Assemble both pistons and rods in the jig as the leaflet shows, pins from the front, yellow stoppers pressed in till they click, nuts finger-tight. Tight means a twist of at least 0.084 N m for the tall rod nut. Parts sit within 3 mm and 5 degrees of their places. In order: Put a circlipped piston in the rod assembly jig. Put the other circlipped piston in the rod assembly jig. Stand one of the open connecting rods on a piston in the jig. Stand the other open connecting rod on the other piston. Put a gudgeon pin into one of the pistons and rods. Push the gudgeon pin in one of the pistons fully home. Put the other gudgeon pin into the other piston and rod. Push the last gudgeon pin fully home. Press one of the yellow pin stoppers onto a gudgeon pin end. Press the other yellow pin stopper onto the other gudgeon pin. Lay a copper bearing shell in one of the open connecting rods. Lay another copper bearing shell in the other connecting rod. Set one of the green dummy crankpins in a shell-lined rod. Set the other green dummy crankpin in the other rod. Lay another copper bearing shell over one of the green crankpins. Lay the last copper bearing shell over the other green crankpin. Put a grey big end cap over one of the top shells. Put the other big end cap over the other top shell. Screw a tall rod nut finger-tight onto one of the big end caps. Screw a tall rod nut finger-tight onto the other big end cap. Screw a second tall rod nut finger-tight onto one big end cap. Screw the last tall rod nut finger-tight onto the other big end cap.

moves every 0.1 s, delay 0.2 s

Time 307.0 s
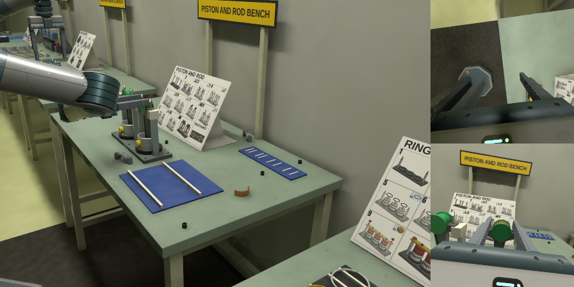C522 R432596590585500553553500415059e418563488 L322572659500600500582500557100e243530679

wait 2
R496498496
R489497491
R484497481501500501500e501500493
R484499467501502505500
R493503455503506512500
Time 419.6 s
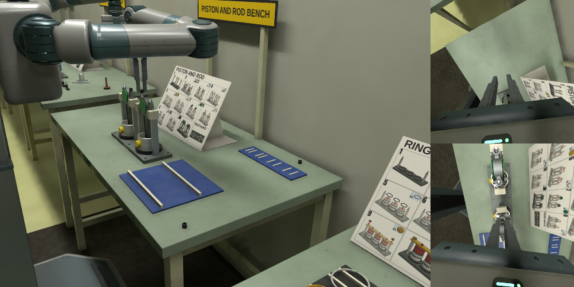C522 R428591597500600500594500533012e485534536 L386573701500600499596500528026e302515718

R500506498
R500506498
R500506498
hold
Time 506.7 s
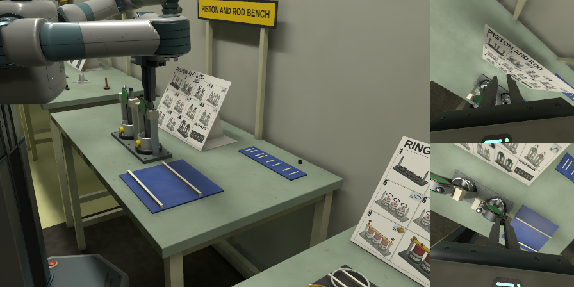C522 R438595582500600500567500426012e465528502 L451573660500600499598500479026e386514713

R498500498500578500500
R498500499500578500500
R498500499500578500500e499493502
R498500499500578500500
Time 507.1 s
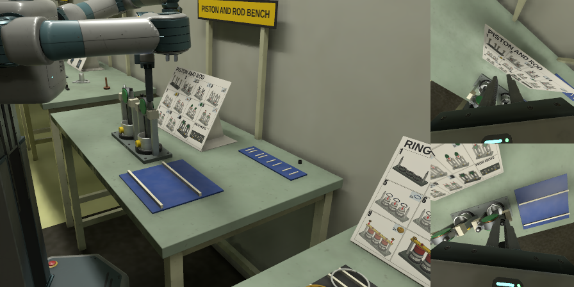C522 R438595582500600500491500400012e465526502 L451573660500600499598500479026e386514713

R499500499500579500500
R499500499500579500500
R499500499500579500500
R499500499500578500500
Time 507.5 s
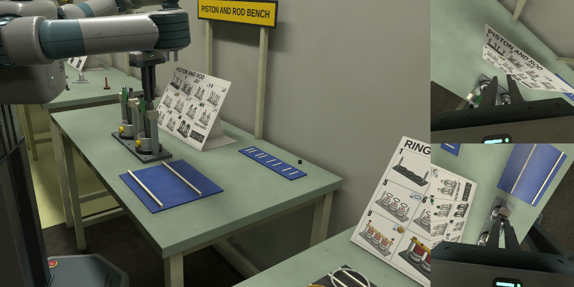C522 R438595582500600500428500431012e464524502 L451573660500600499598500479026e386514713

R499500499500578500500e499491501
R499500499500578500500
R499500499500578500500
R499500499500578500500
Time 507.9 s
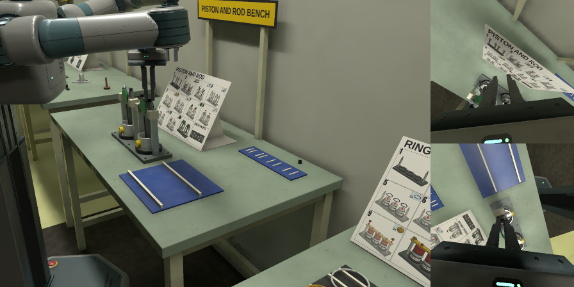C522 R438595582500600500401500517012e464521502 L451573660500600499598500479026e386514713

R499500499500575500500
R499500499500556500500
hold
hold
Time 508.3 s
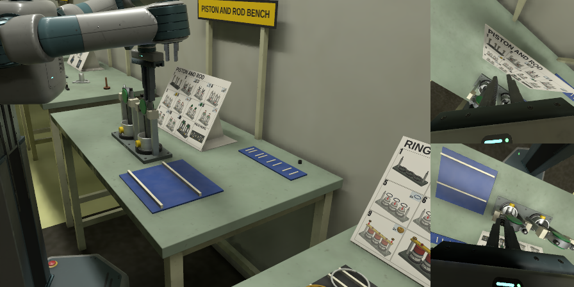C522 R438595582500600500436500577012e464520502 L451573660500600499598500479026e386514713

R499500498500505500500
hold
hold
hold
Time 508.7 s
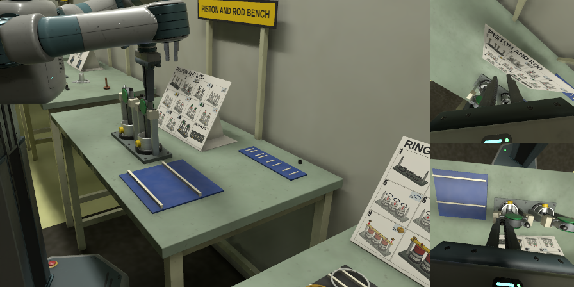C522 R438595582500600500452500588012e464519502 L451573660500600499598500479026e386514713

R499500499500508500500
R499500499500517500500
R499500499500525500500
R499500499500528500500
R499500499500529500500
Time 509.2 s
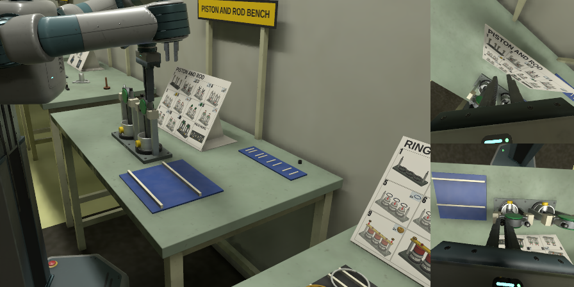C522 R438595582500600500461500592012e464519502 L451573660500600499598500479026e386514713

R499500499500529500500e499495502
R500500499500524500500
R499499499500494500500
hold
